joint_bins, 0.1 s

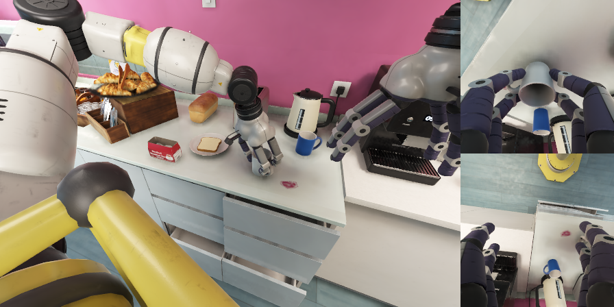R joints 118 11 -94 79 -63 97 131, 675 0 1177, 0 0 -100, -46 89 0, 202, tips 29 -117 235, 29 116 235, -29 116 235, -29 -116 235. L joints -47 131 46 117 -80 56 125, 687 345 965, 28 -12 -95, 39 92 0, 54, tips 30 40 233, 29 -40 233, -29 -37 233, -29 37 233. Torso joints 590. Camera 137 55 1469, 61 51 -61, 64 -77 0

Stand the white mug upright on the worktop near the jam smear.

128 128 128 128 128 128 128 255 128 128 128 128 128 128 128 128 128 128 128 128 128 128 128 128 128 128 128 51 128 133 129 128 121 130 128 122 129 128 134 130 128
